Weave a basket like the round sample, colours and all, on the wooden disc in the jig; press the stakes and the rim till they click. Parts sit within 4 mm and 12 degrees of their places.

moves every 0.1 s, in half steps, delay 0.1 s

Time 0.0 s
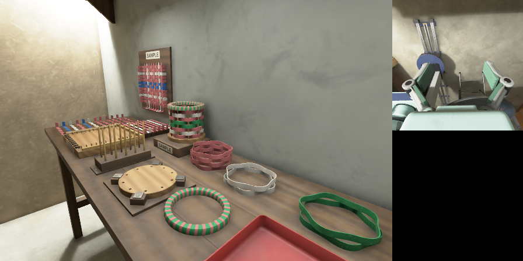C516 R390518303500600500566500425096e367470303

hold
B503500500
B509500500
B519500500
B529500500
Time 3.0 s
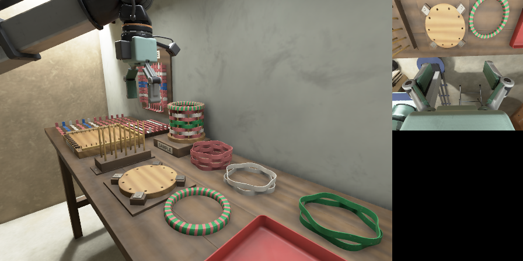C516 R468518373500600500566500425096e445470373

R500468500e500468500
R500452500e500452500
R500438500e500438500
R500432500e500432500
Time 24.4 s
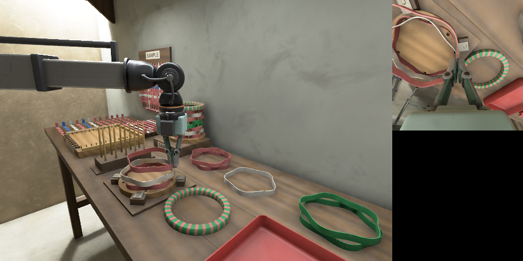C516 R484562382500600501598500482001e460504381

R488516488
R496516497
hold
hold
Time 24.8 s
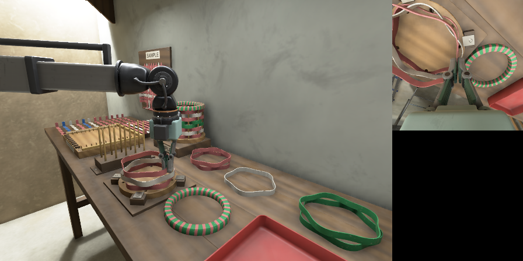C516 R481564379500600501598500481001e456505378

hold
R500504500500502500500
R500506500500504500500
R500508500
R500508500500502500511
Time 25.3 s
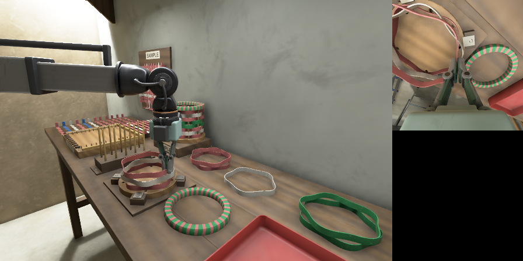C516 R481564379500600500598500480001e456506378

hold
hold
hold
hold
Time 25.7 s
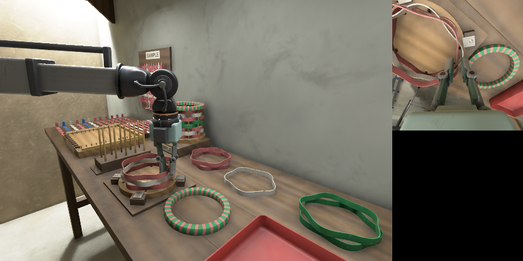C516 R481565379500600500598500479015e456507378

hold
R504484499
R511466496
R540458483499496496500
R571462466499492492500
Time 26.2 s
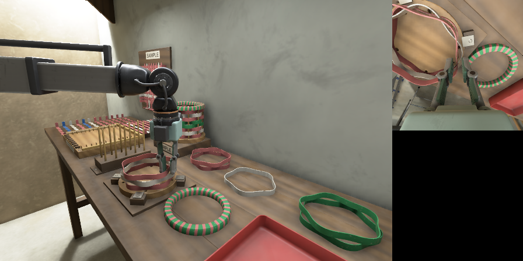C516 R482563379500600500598500479017e457505378

R604480451499490492500
R624496443499492492500
R635508439499492492500
R637516437498492489500
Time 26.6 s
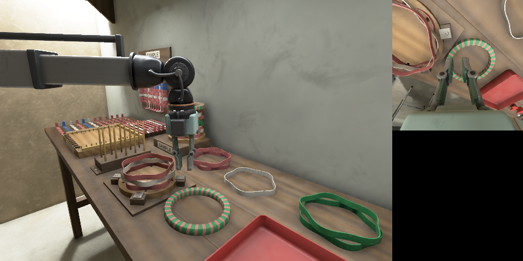C516 R496559373504600500599496484017e468501372

R637520435498490489500
R637520437498490489500
R637520437498490489500
R635520437498490487500
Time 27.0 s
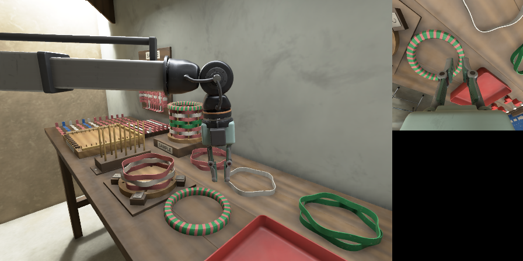C516 R518562362509600500599491489017e488504363

R635520437498490487500
R635520437498490487500
R633520438498492489500
R626518443500492490500
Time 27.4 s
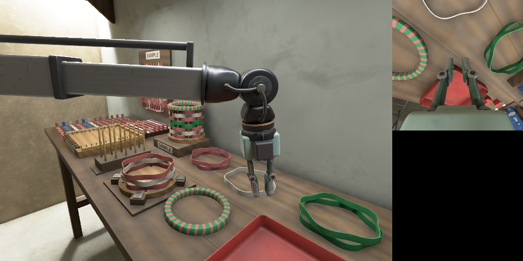C516 R540565352516599500599484495017e506508354

R604514453499494492500
R573510464499494494500
R542504481
hold
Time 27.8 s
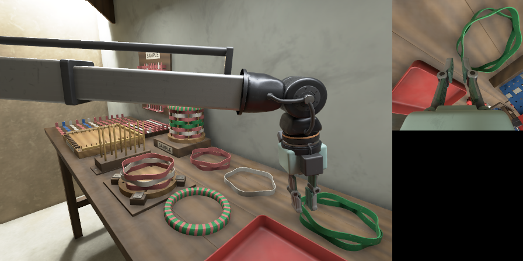C516 R558568344520598500598480499017e522510346

R507500497
hold
hold
hold
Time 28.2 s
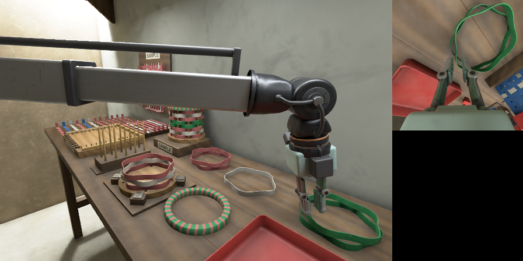C516 R561568343521598500598479500017e524511345

R502512502
R502524502500500502500
R504536503499502504500
R502542500
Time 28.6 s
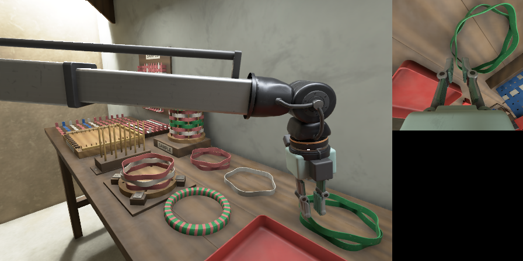C516 R561570343521598500598479500017e524512345

R502536500
R500528500
hold
hold
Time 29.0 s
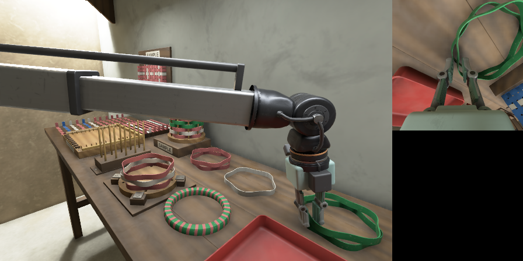C516 R561576343519598499598481499017e525517346

hold
R500500500500500500483
hold
hold
hold
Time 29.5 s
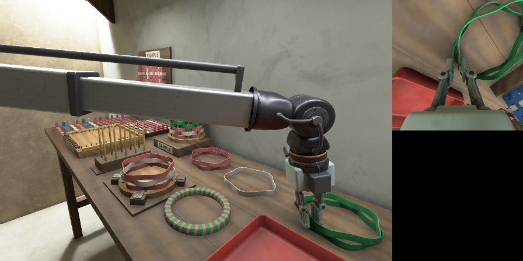C516 R561576343519598499598481499006e525518346

hold
hold
hold
hold
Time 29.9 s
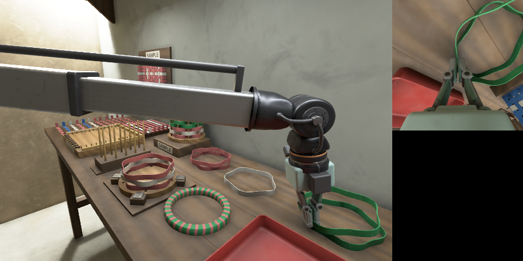C516 R561576343519598499598481499001e525518346

R498488502
R489474504
R459464515502502502500
R424460529501504504500
R393466542501506506500
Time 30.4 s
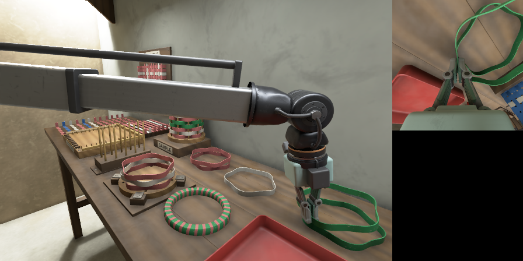C516 R559573344519598499598481499001e524515346

R376470549501506506500
R367476550501506506500
R363476551501508506500
R363478551501508506500
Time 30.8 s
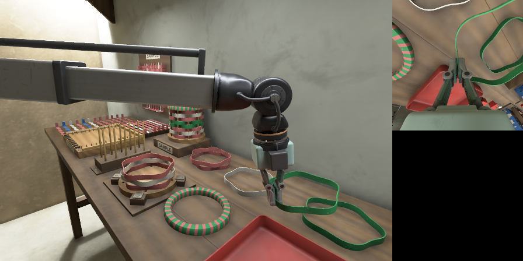C516 R541568351516599499599484495001e507510353

R363478553501508508500
R365478553501506508500
R365476551501506508500
R365476553501508508500
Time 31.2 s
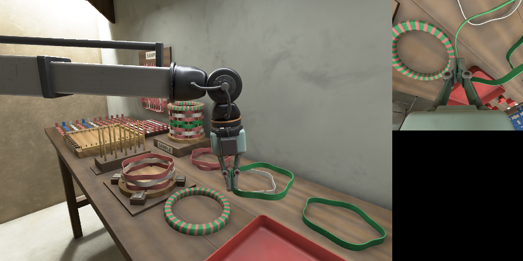C516 R518564359512599499599488491001e486506361

R363478553501508506500
R363480553503508507500
R363482551503508507500
R363486553503506509500
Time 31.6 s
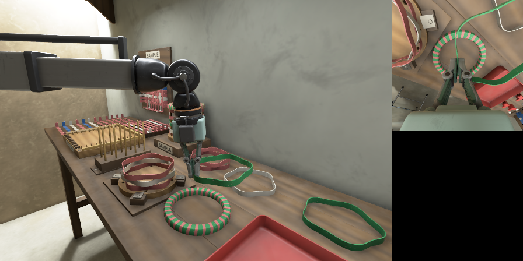C516 R496560368509600499599491487001e466503368

R363488553501508508500
R363492553501508508500
R363494553501508508500
R367498550501506506500
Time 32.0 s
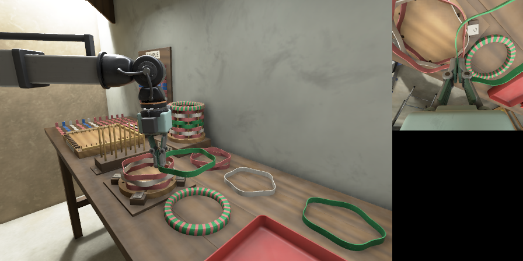C516 R476558376505600500598495483001e446501376

R374500549501506506500
R398500539501506506500
R426502528
R459508515
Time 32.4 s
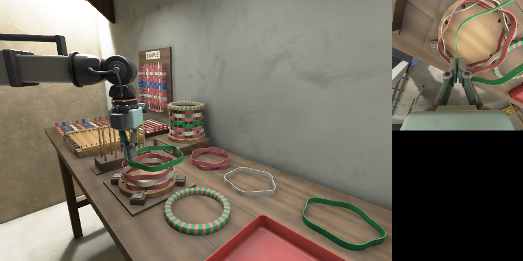C516 R455558384502600500598498479001e427500382

R483516507
R495516503
R500510502
hold
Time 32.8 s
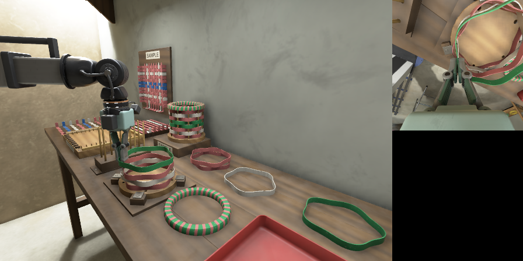C516 R448559386500600500597500478001e423502384

hold
R500504500
R502510500500500502500
R502512500
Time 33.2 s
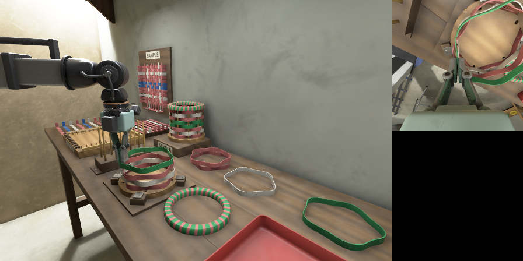C516 R448560387500600500597500478001e423502384

R502510500498502502511
R500506500
hold
R500502500500500500500
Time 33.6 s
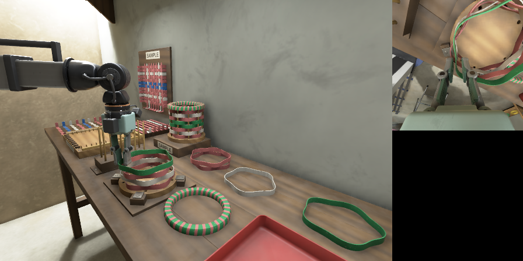C516 R448562387499600499597500477017e424504384

hold
hold
R500502500500500500483
hold
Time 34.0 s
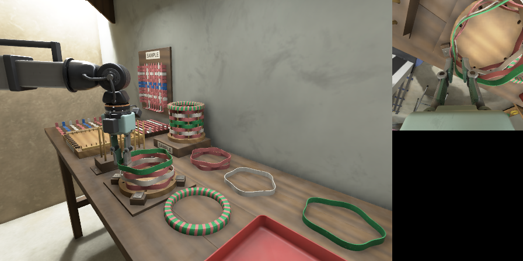C516 R448562387499600499597501477017e424504384

hold
hold
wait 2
R500498500
R500494500
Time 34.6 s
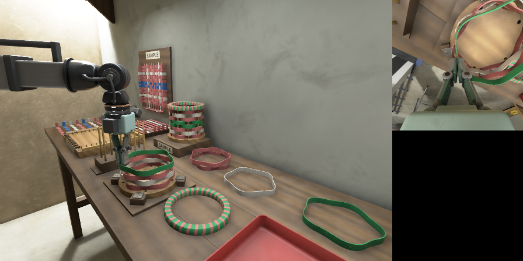C516 R448562387499600499597501477001e424504384

R500488500
R500486500
R500488500
hold
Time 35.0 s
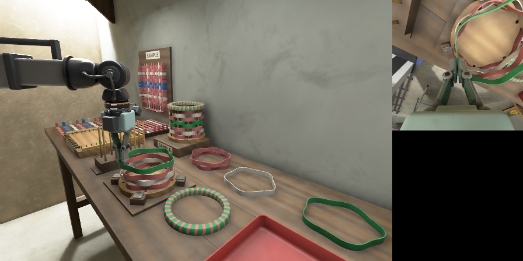C516 R448560387499600499597501477001e424502384

hold
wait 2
R500504500
R502508500
R502510500
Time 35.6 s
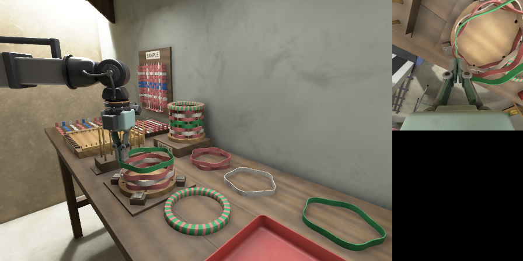C516 R448560387499600499597501477001e424502384

R502510500500500500524
R500506500
hold
hold
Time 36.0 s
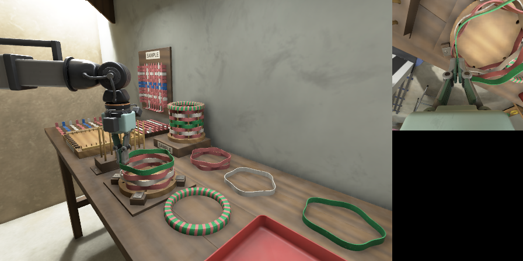C516 R448561387499600499597501477002e424503384

hold
hold
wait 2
R501502496500492500500
R501502494500484500500
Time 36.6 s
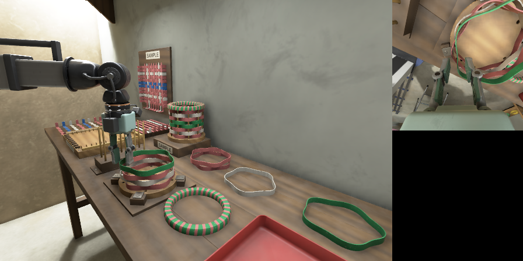C516 R448561387499600499597501477030e424503384

R502506490500472498500
R502508486502462498500
R503510484502454498500
R503510484502450500500
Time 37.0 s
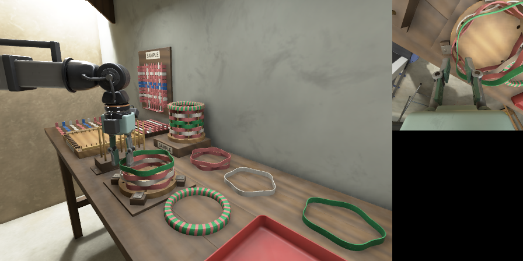C516 R448562385500600499599500490030e424504383

R503512484500448500500
R503514484500448500500
R502514486500452500500
R504516489500458500500
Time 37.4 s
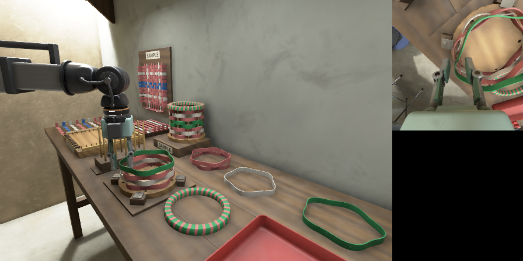C516 R449564383500600500598500519030e424505380

R503524492500468500500
R503530492500478500500
R501532496
R500530498
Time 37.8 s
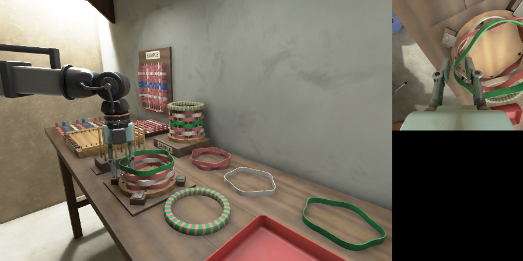C516 R449567381500600500593500537030e425508379

R500520500
hold
hold
hold
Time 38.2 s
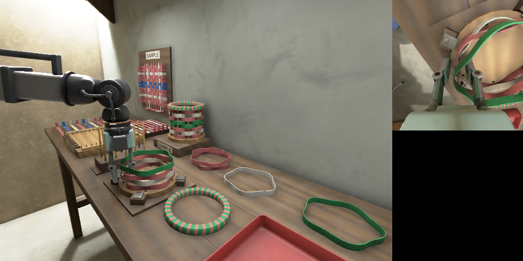C516 R449571381500600500592500540030e425512379

R498506498
R496512497
R496514497
R498514500
hold
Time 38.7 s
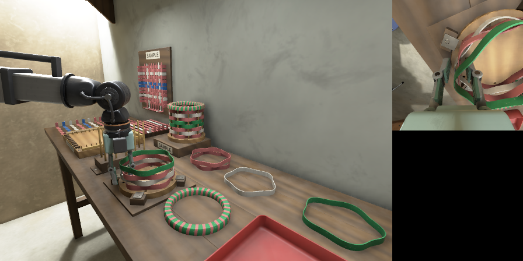C516 R449572381500600500592500540030e424513379

hold
hold
R500496500
R500488500
R500486500
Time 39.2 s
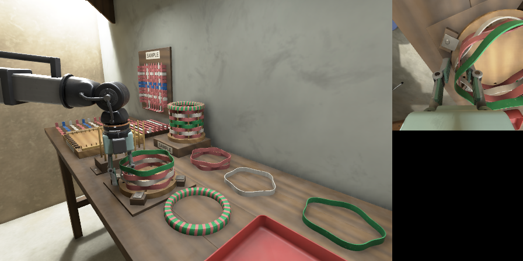C516 R449573381500600500592499540030e424513378

R500488500
R500494500
hold
R500500500500500500483
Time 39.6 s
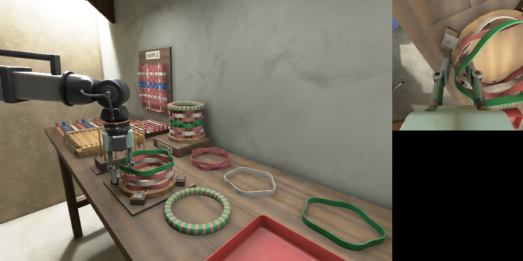C516 R449571381500600500592500540030e424512379

R500500500
hold
hold
hold
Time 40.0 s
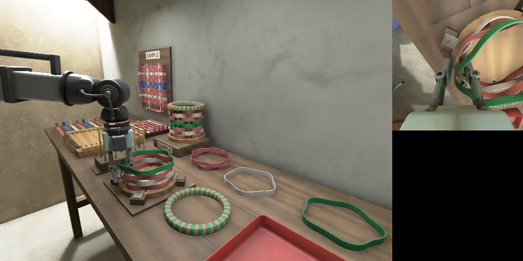C516 R449571381500600500592500540015e424511379

hold
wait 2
R500500500500500500517
hold
hold
